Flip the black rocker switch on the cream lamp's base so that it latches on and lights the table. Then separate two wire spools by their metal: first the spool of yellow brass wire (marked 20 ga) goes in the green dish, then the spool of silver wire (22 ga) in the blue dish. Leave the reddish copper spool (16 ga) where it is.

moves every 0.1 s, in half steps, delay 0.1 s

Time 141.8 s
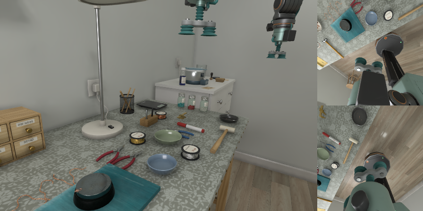C516 R612501433500600500597500523040e673431402 L519490348500600500597500524040e589405346

hold
L496512505502498501500
L490534512502496504500
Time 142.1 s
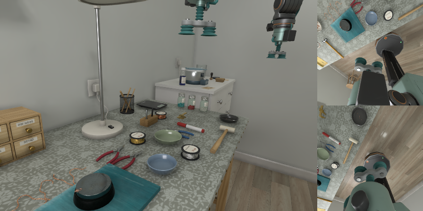C516 R612501433500600500597500523040e673431402 L519490348500600500597500524040e589405346

L482558524502494507500
L476578532504490511500
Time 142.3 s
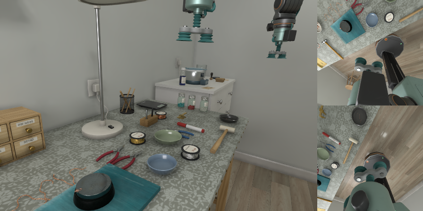C516 R612501433500600500597500523040e673431402 L518495350498600501597501526040e587406348

L472590537506486515500
L473598540509484518500
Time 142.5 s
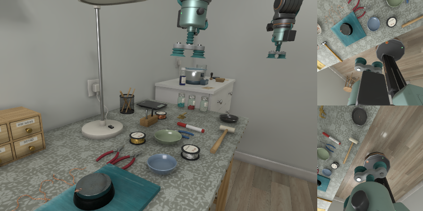C516 R612501433500600500597500523040e673431402 L515504353494600502595505530040e584408353

L473598540509482518500e460554571
L471600541509482520500
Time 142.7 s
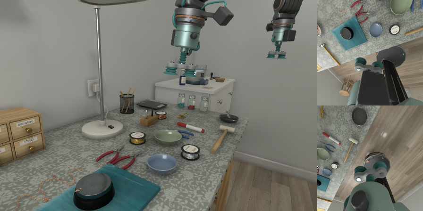C516 R612501433500600500597500523040e673431402 L512514358488599504593510535040e579412359

L467600543509482523500
L466596547509480523500
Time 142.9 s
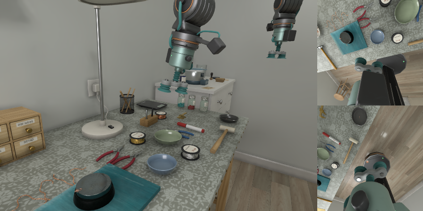C516 R612501433500600500597500523040e673431402 L509524362480598505590516542040e575419367

L461590553511480522500
L455578561511480522500
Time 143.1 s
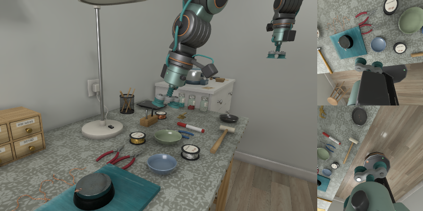C516 R612501433500600500597500523040e673431402 L505534367472596506585521549040e572427375

L449564572509480523500
L444552581511478525500e510584547
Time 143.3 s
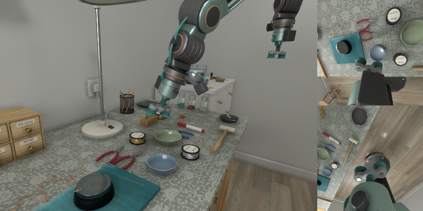C516 R612501433500600500597500523040e673431402 L499542374465593507579526556040e570436381

L440538585511480525500e509576539
L436524590509480523500e504566529
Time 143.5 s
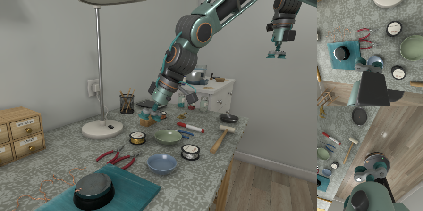C516 R612501433500600500597500523040e673431402 L493547382456590507572530562040e571444386

L433514590509480520500e498556522
L432512592509482520500
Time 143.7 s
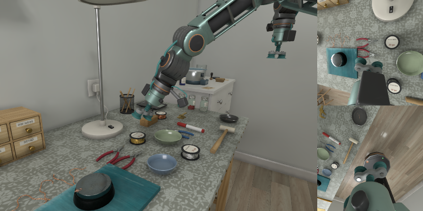C516 R612501433500600500597500523040e673431402 L486549391449586506565534568040e571451389

L432512592509484520500
L433512590508484519500
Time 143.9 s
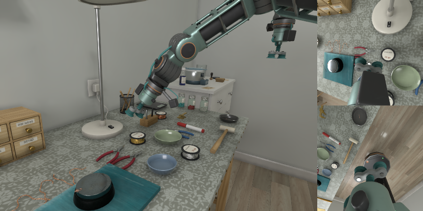C516 R612501433500600500597500523040e673431402 L479550401443582505558536573040e569457391

L432514586507486516500
L431518581506488515500
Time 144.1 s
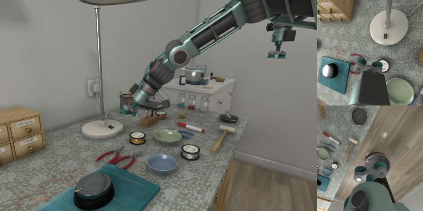C516 R612501433500600500597500523040e673431402 L472552410438578503551538577040e566462392

L434522567504492511500
L441526553
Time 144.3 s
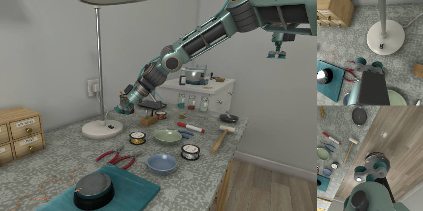C516 R612501433500600500597500523040e673431402 L465554418434575502546539580040e561469392

L454528534
L463528519502502501500
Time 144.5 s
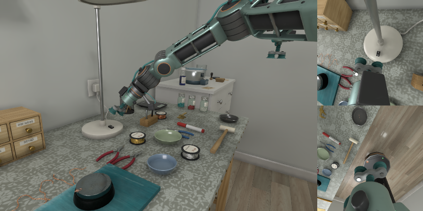C516 R612501433500600500597500523040e673431402 L459557423433575501545539580040e555475392

L474522507
L482516503
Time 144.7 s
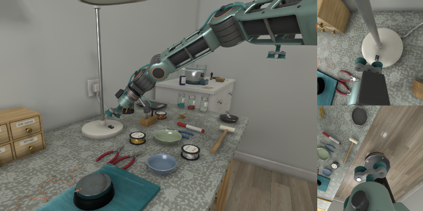C516 R612501433500600500597500523040e673431402 L455560424433575502545539580040e550479390

L489512501
L494508501
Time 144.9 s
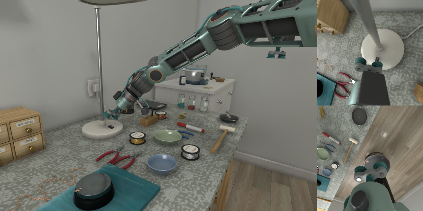C516 R612501433500600500597500523040e673431401 L453562424433574502546539580040e548481390

hold
hold
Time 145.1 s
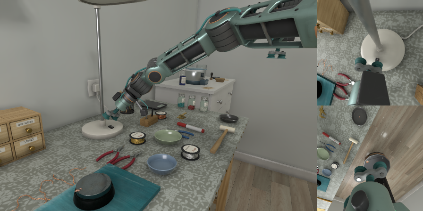C516 R612501433500600500597500523040e673431402 L453562424433574502546539580040e547483389

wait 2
L484508500
L470520501
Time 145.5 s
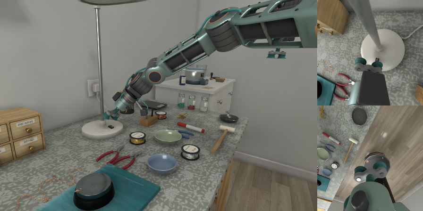C516 R612501433500600500597500523040e673431402 L453562424433574503546538580040e547483389

L464528499
L467526502
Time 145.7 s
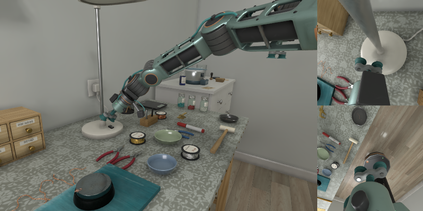C516 R612501433500600500597500523040e673431402 L449565424433574502546539580040e543485388

L476522501
L483518502
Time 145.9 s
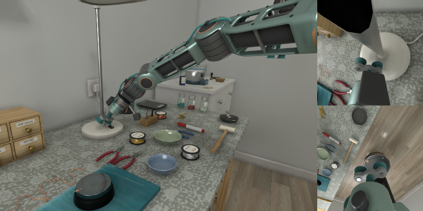C516 R612501433500600500597500523040e673431402 L446568425433574502546539580040e540489386

L487514500
L490512500
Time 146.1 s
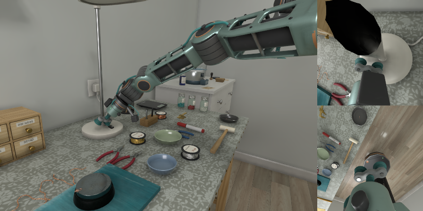C516 R612501433500600500597500523040e673431402 L444569425433574502545539580040e537492385

R500500500 L490508502
L493502505
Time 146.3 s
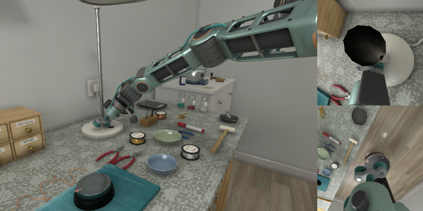C516 R612501433500600500597500523040e673431402 L443571425433574502546538580040e536494384

L509486502
L526470500
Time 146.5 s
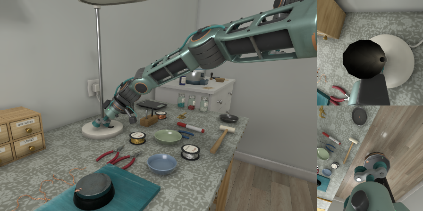C516 R612501433500600500597500523040e673431402 L442571425433574502546538580040e535495383

L538460498
L542458496
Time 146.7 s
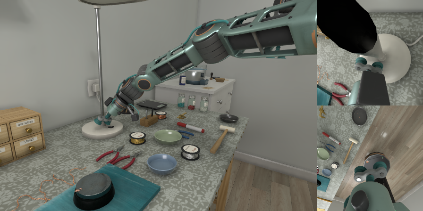C516 R612501433500600500597500523040e673431401 L446567425433574503546538580040e538491385

L534468497
L520480498
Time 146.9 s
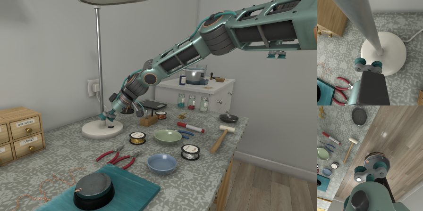C516 R612501433500600500597500523040e673431401 L450563425433574503546538580040e543485388

L507492498
Le506500502
